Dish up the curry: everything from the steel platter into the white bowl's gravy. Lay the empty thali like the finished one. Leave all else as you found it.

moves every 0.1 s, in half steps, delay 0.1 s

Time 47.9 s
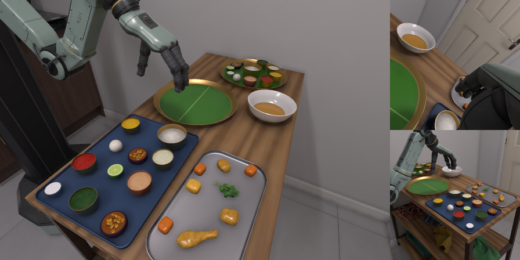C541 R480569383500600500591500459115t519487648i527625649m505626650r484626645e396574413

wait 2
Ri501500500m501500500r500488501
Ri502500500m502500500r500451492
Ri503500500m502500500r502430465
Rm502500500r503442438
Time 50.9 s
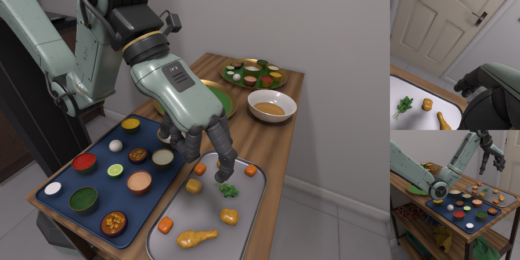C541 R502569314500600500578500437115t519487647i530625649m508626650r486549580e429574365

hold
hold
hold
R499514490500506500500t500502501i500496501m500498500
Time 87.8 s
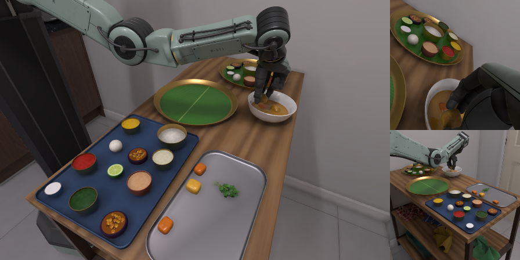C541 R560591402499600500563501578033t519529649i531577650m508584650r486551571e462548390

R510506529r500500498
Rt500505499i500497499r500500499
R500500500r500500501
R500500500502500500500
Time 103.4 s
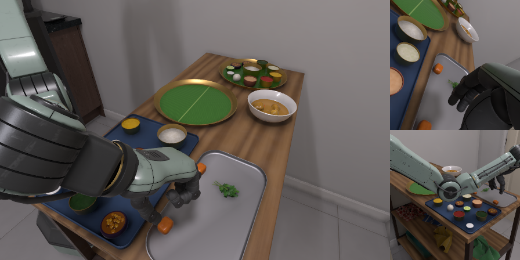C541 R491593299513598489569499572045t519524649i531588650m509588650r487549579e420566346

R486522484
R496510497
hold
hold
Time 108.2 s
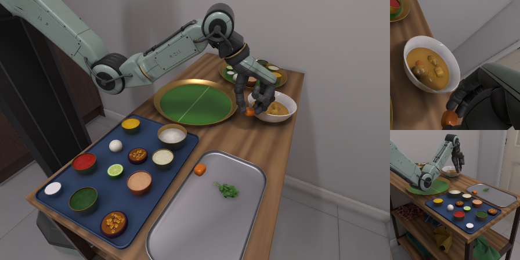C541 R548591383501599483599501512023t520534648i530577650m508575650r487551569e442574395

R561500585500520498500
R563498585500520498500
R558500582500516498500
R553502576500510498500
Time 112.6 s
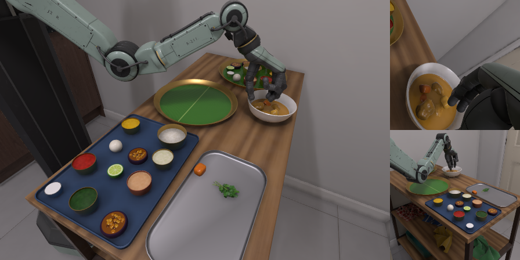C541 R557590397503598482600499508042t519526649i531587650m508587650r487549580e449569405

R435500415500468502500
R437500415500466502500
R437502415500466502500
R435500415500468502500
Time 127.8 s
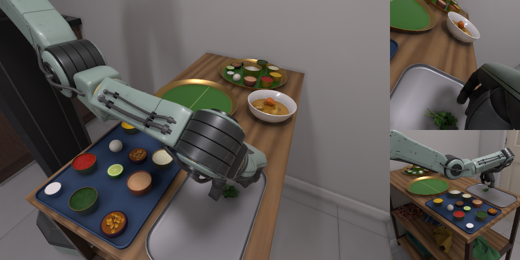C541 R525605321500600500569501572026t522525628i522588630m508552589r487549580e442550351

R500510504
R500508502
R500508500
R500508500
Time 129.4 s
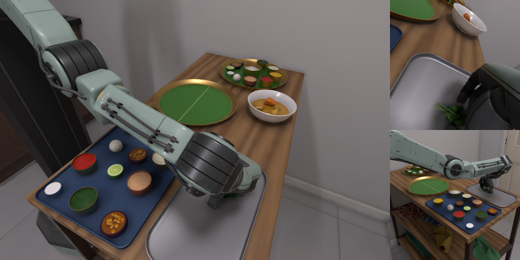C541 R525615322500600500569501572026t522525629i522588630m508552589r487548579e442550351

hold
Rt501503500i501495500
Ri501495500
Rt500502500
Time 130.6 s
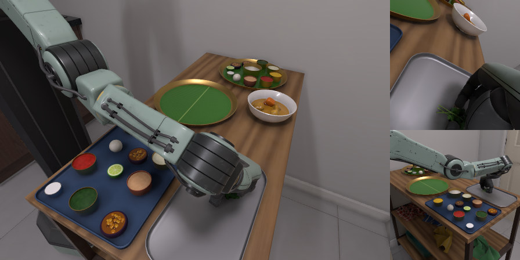C541 R525615322500600500569501572014t522532628i523577630m508552587r487549577e442550351

hold
R500494500i500498499
R500474502
R507452511
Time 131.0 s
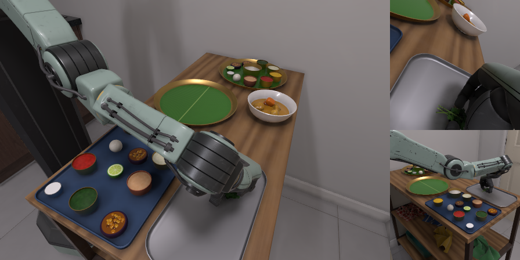C541 R525614322499600500569501572013t522532629i523576631m508552585r487549576e442551351

R517434528
R528430551502504500500
R541444572502510500500
R550466585500512500500
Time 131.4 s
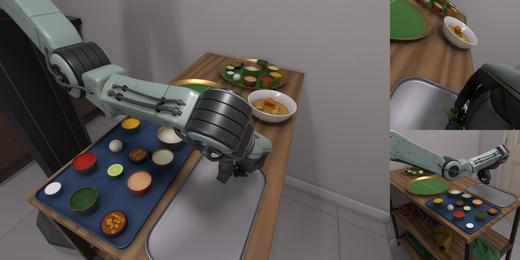C541 R530600330500600500571500571013t522532629i523576630m508552585r487549575e443553355

R553482592500512500500
R554492594502512500500
R554498594502514500500
R553498592500514498500
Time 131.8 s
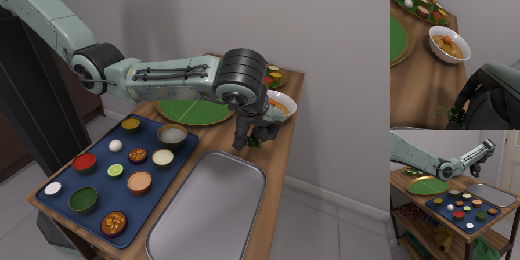C541 R541597351500600500577500563013t522532629i523576630m508552585r487549575e447557366

R554498594500512498500
R554500594502512500500
R554500594502514500500
R553498592500514498500
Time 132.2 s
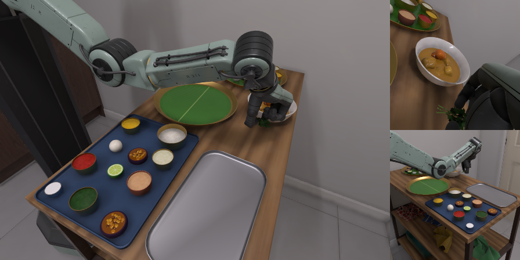C541 R554597372499600501583500555013t522532629i523576630m508552585r487549575e452558378

R553498592500512498500
R553498592500512498500
R551500589500510498500
R546502577500508498500
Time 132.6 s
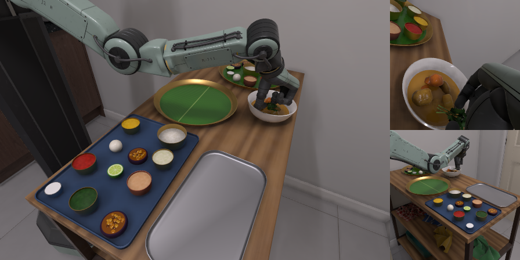C541 R565596392499600501588500547013t522532629i523576630m508552585r487549575e458555389

R533506556
R520506534
R508504513
hold
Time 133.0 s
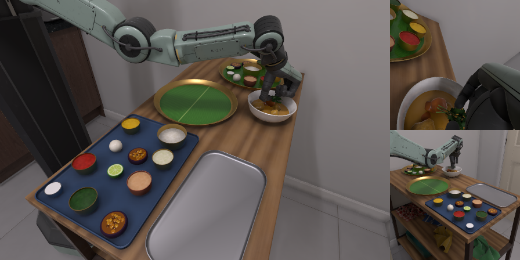C541 R572598404500600500590500545013t522532629i523576630m508552585r487549575e462549396

R500500498
hold
R500506500
R500522500
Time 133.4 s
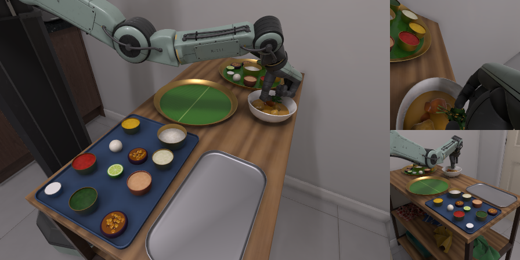C541 R572598403500600501590499545013t522532629i524576630m508552585r487549575e462549396

R500534500
R500532500
R500524500
R500512500
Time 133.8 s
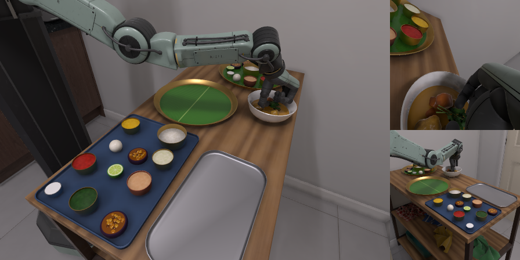C541 R572604403500600501589500545013t522532629i524576630m508552585r487549575e462550396

hold
hold
Rt500501500i500499500
Rt500501500i500499500
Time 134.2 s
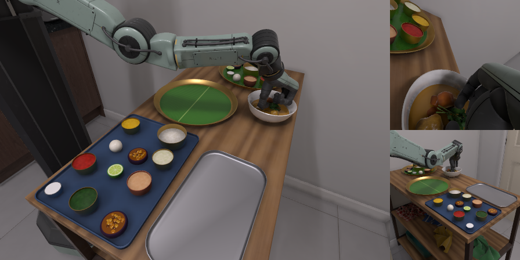C541 R572605403500600501590499545013t522532629i524576630m508552585r487549575e462550396

Rt500499500i500501500
hold
Rt500498500i500501500
Rt500498500i500502500
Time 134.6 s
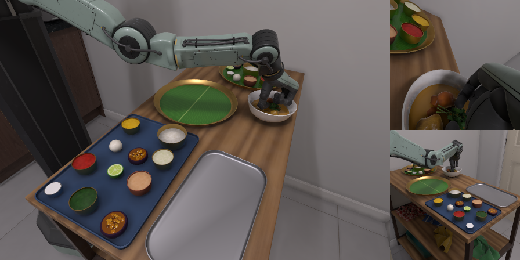C541 R572605403500600501590499545014t522532629i523577630m508552585r487549575e462550396

Rt500495500i499504500
Rt500493501i499509500m500500502r500500502
Rt500496500m500500503r500500503
Rt500499500m500500503
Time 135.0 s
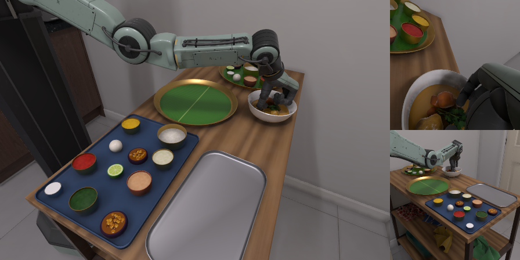C541 R572605403500600501590499545024t522525629i523584631m508552586r487549577e462550396

Rt500501499m500500502r500500502
hold
Rm500500501
hold
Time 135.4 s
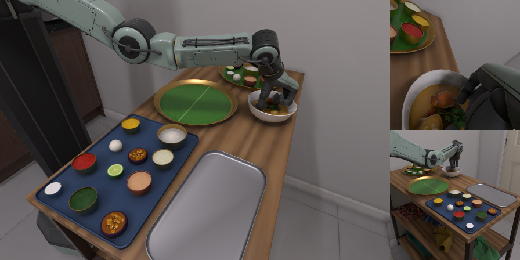C541 R572605403500600501590499545025t522526629i522587631m508552589r487549579e462550396

R500492500
R498474500
R492458497500502500500
R479448494500506500500
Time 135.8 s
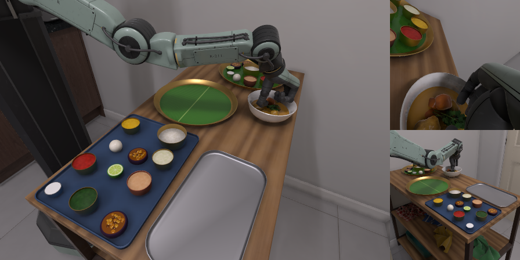C541 R572601403501600501590499544025t522526628i522587631m508552589r487549579e462550396

R467444494500508500500
R459454491498514502500
R452468488500520502500
R446476488500524502500
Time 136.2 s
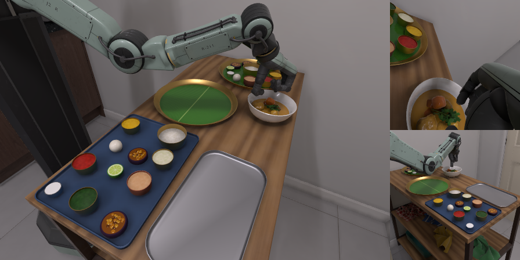C541 R564590402501600500593499536025t522526628i522587631m508552589r487549579e457558397

R438484485500528502500
R428490485500530502500
R421498481498532502500
R417500482498532502500
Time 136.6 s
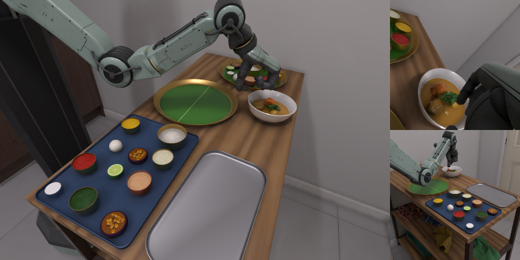C541 R550587398501600500599499515025t522526628i522587631m508552589r487549579e447570398

R415504482500532502500
R417506482500530502500
R432506484498520504500
R452508490498508504500
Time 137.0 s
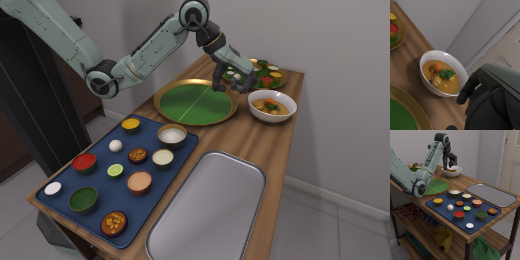C541 R531588394502600500600498492025t522526628i522587631m508552589r487549579e434582400

R475508493
R492506497500500502500
hold
R500500500
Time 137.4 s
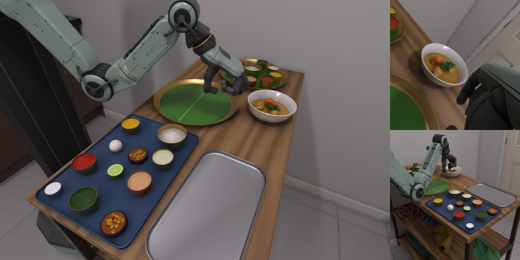C541 R527589393500600500600500490025t522526628i522587631m508552589r487549579e429585400

hold
Rt500499503i500502504m500500502
Rt500492512i500512514m499503518
Rt501478519i503526518m498520543
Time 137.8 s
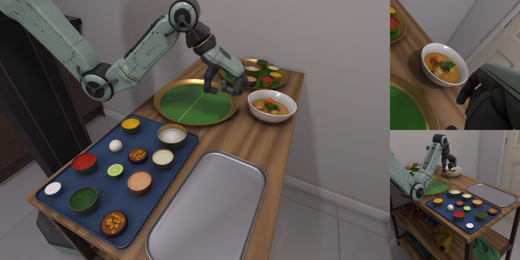C541 R527589393500600500600500490026t522525631i522589634m508552591r487549579e429585400

Rt500469515i505532512m500557554
Rt498473506i507523503m501560537
Rt497485500i506509500m502547514
Ri504503499m501524501
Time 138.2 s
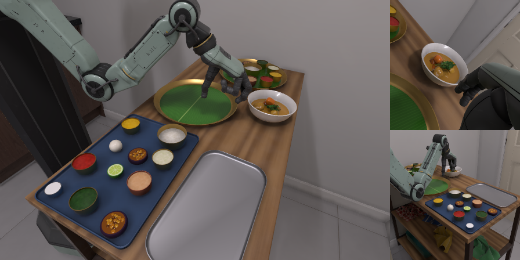C541 R527589393500600500600500490106t521492648i528624649m507609650r487549579e429585400

Rt499497499
Ri500501500
R500496500t500498500
R500488500e500488500
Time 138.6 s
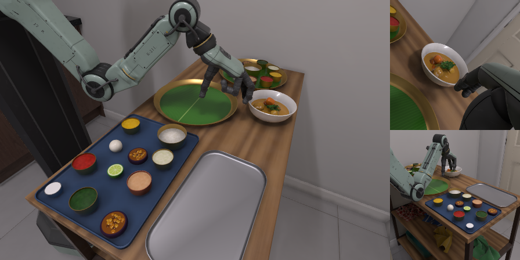C541 R527589393500600500600500490115t520488647i531626649m508625650r487549579e429585400

R500478500e498476500
R500466500e498466500
R498458500e500460500
R500448500e504456500
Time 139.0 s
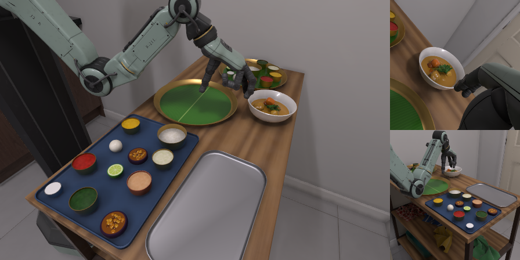C541 R527582393500600500600500490115t520487647i531626649m508625650r487549579e430580400

R500450500e504456500
R500454500e502458500
R500458500e500460500
R500462500e498460500
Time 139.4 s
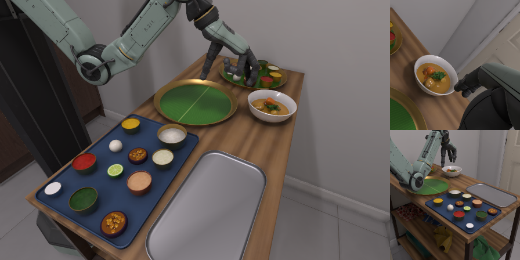C541 R527572393500600500600500490115t520487647i531626649m508625650r487549579e430570400

R500462500e498460500
R500460500e500460500
R500458500e502460500
R500460500e500462500
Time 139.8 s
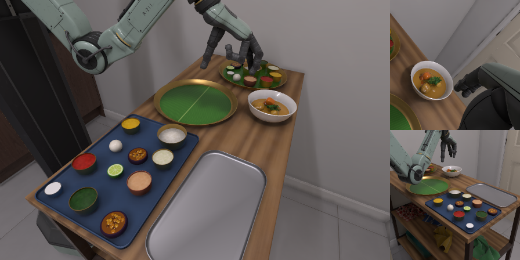C541 R527563393500600500600500490115t520487647i531626649m508625650r487549579e430561400

R500462500e500462500
R500464500e498462500
R500462500e498460500
R500460500e500460500
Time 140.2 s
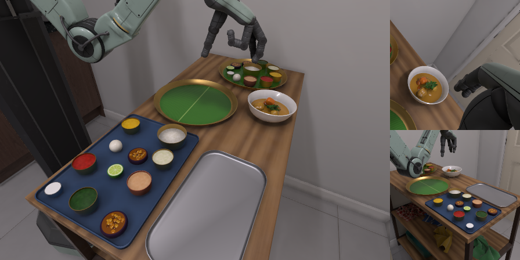C541 R527554393500600500600500490115t520487647i531626649m508625650r487549579e430552400

R500460500e500460500
R500460498e500460500
R500460498e498460500
R498466500e496462500
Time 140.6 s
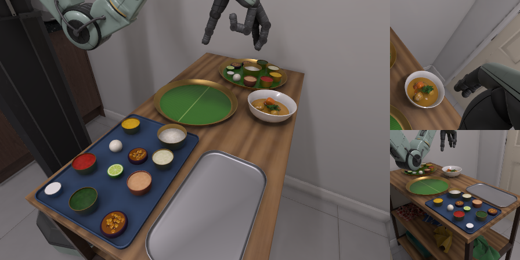C541 R527545393500600500600500490115t520487647i531626649m508625650r487549579e430543400

R498476500e492470501
R500488500e496484500
hold
hold
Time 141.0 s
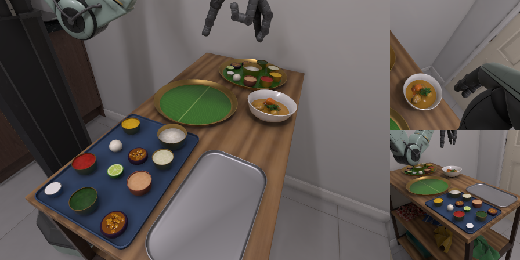C541 R527541393500600500600500490115t520487647i531626649m508625650r487549579e429537400

hold
hold
R496500498t500504501m500499500
R485506490t500508501i500496501m500495500
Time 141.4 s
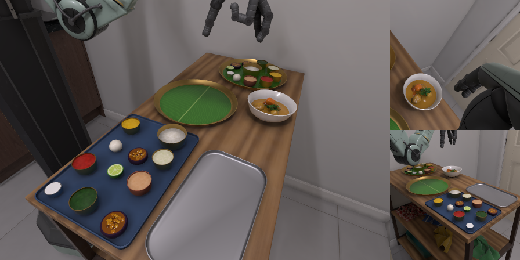C541 R527541393500600500600500490115t520487647i531626649m508625650r487549579e429537400

R469514480t500511501i500493501m500492500
R449524464500498500500t499511500i500491500m500490500
R434532454500494500500t499510500i500490500m500490500
R425536447500492500500t500510500i500490500m500490501
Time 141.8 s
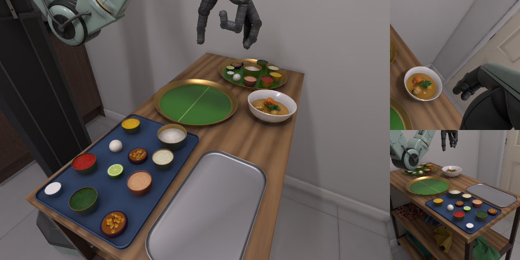C541 R518545387500600500600500492096t520501649i530616650m508615649r487549579e423540399

R425538445500490500500t500510500i500490500m500489500
R425540443500488502500t500511500i500490500m500489500
R423540443500488502500t500511500i500490500m500489500
R423538445500490502500t500510500i500490500m500490500
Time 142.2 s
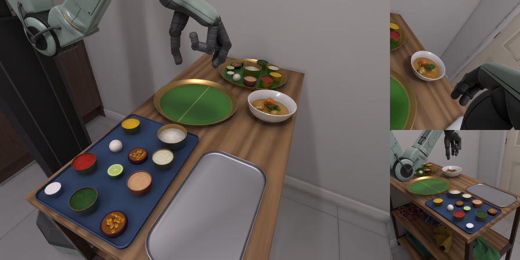C541 R501554375501600500600499500070t519513649i530603650m508601650r487549579e408547396

R423538445500490502500t500509500i500489500m500489500
R423538445500490502500t500508500i500489500m500489500
R423538445498490502500t500502500i500495500m500495500
R423540443498488502500t500502500i500495500m500497500
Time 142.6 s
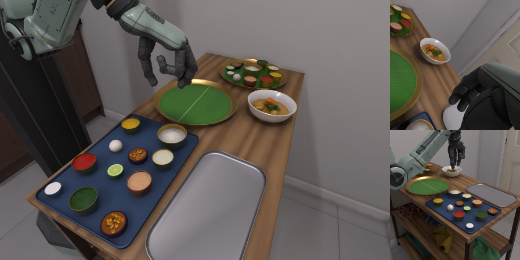C541 R484562363501600500600499508045t519524649i530589650m508588650r487549579e395550395

R423540445500488502500t500500499i500498500
R423538445500490500500t500501500m500498500r500500498
R423538443500490502500t500502500i500499500r500500501
R423538445498488502500i500498500r500499500
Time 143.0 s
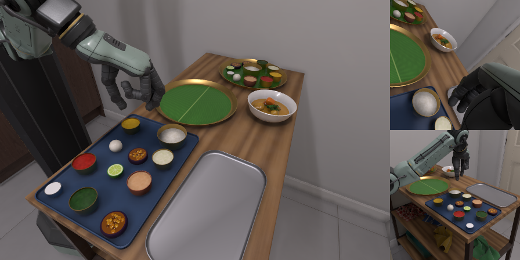C541 R466571350501600500599499517042t519525648i530586650m508586650r487549578e385552396

R425540445498488502500t500501500i500499500r500500501
R423540445500490502500
R423538443500490502500r500500501
R423538443498490502500
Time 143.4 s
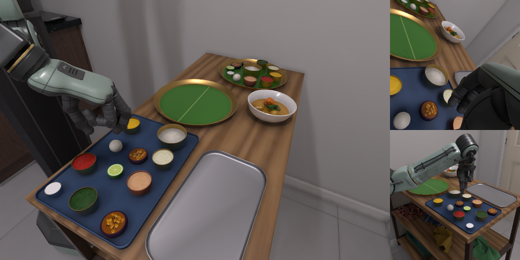C541 R449580338501600501597499525040t519527649i530585650m508585650r487549579e382552396

R425538443498488502500
R423538443498488504500
R423538445500490504500
R427536446500494502500
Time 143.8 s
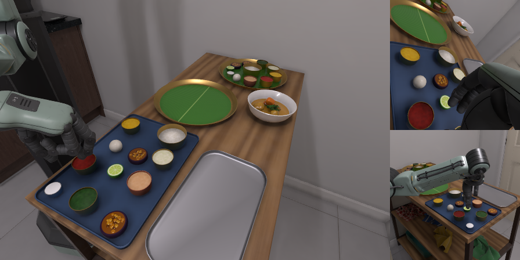C541 R432588325501600500594499533040t519527649i530585650m508585650r487548580e380552391

R434534450498496502500
R449524462
R467516476
R484508488
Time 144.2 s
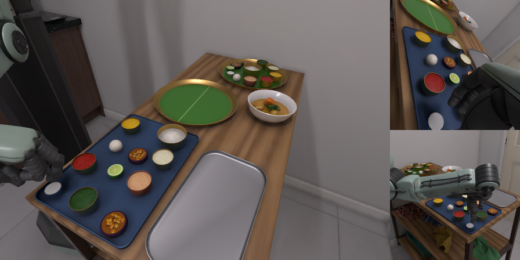C541 R419595316501600500593499536040t519527649i530585650m508585650r487548580e378550384

R496502497
hold
hold
R507508507
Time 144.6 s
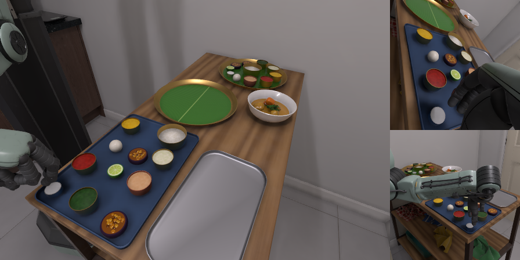C541 R417596315500600500593500536040t519527649i530585650m508585650r487548580e378550383

R514520514
R516534518500498500500
R516542518
R510542513
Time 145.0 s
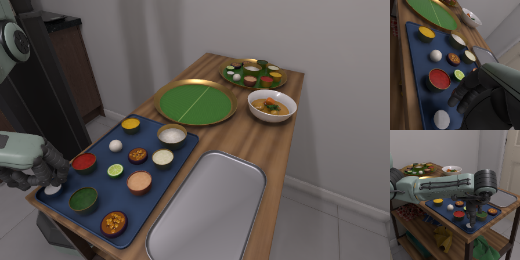C541 R420601318500600500593500537040t519527649i530585650m508585650r487548580e378551385

R503536506500500500500
R500530500
R500522498
R500510500
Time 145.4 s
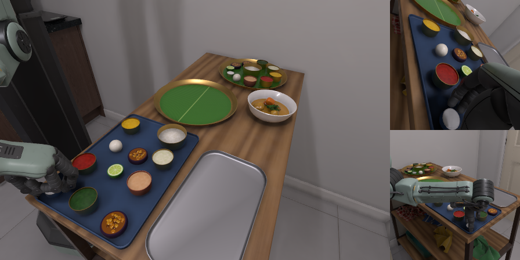C541 R421609319500600500593500537040t519527649i530585650m508585650r487548580e378551387

hold
hold
hold
Rt500503500i500496500m500497500
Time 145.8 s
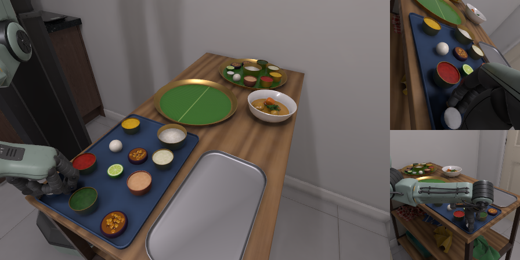C541 R421610319500600500593500537039t520527648i530585650m508585650r487548580e378551387

Rt500504500i500495500m500495500
Rt500504500i500494500m500495500
Rt500504500i500494500m501495500
Rt500499500i500499500m501495500
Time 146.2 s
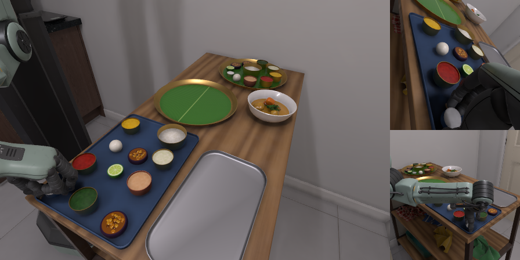C541 R421610319500600500593500537031t520530649i530580650m508580650r487548580e378551387

Rt500501500i500498500m500499500
Rt500506499i500497499m500499499r500500498
Rt500509499i500496499r500500496
R500492500t500507499i500497499
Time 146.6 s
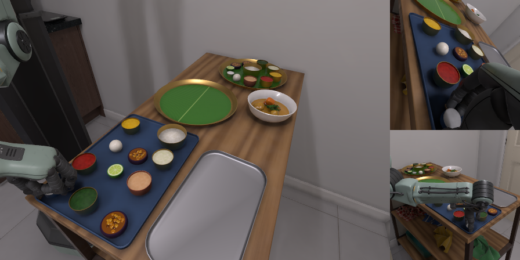C541 R421610319500600500593500537030t520530649i531579650m508579650r487548579e378551387

R502472500i499496499m500497499r500500496
R511458507t501506499r500500497
R528452519r500500497
R550458532500504500500t501507499i500495499m499496499r500501497
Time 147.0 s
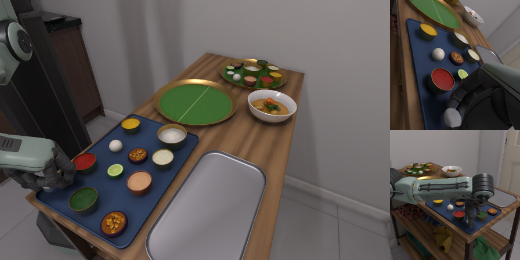C541 R423603320500600500593500537030t520531649i531579650m508579650r487548574e378551388

R572470544500510500500r500501497
R583484552502516500500t501508498r500501497
R585492556502520498500t501509498i499495499m500497499r500501497
R584498560500524498500
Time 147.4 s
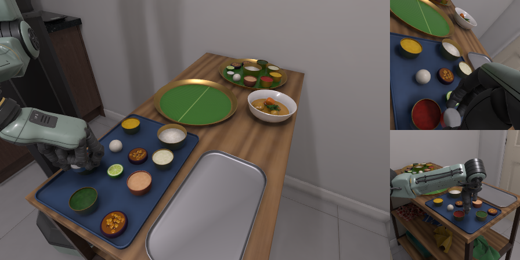C541 R439597330499600500596501528029t520531649i531579650m508578650r487550570e380552394

R580500563500526498500r500501498
R577500567500526498500
R573502572500526498500
R568502576500524496500
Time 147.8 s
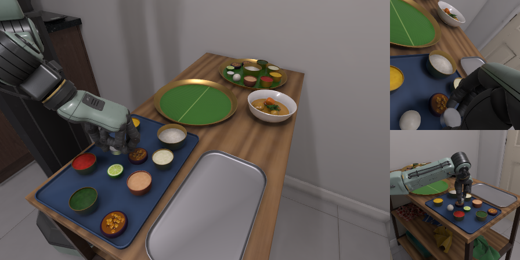C541 R456597344498600500600502509029t520531649i531579650m508578650r487551568e377553403

R560500579500524496500
R552500582500524498500
R544502583500524498500
R538502584500524498500
